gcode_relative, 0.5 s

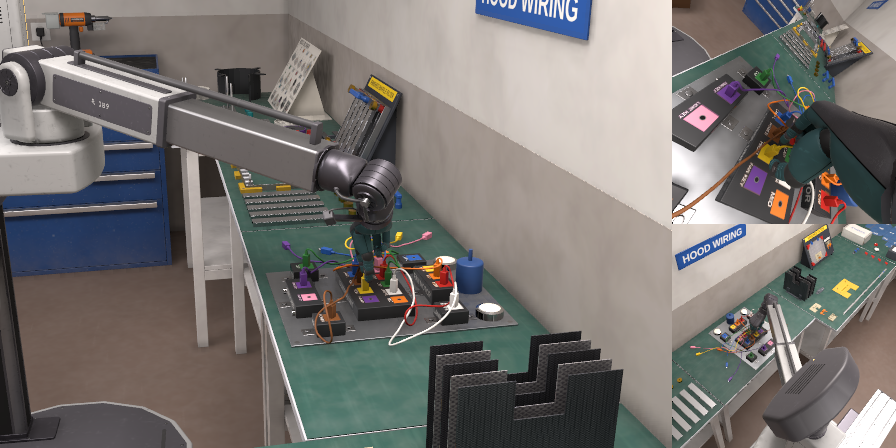R 665 -368 71, 9 -1 -100, 1 100 -1, 14, tips 15 26 122, 15 69 123, 6 40 92, -9 31 78, -18 32 70. Base. Camera 382 -1828 678, 14 93 -33, 99 -15 0

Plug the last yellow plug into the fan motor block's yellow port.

G91 G1 X0.3 Y-0.3 Z18.4 A0.0 B0.0 C0.0 S11.9
M100 (middle) 0.0 -2.1 -3.3
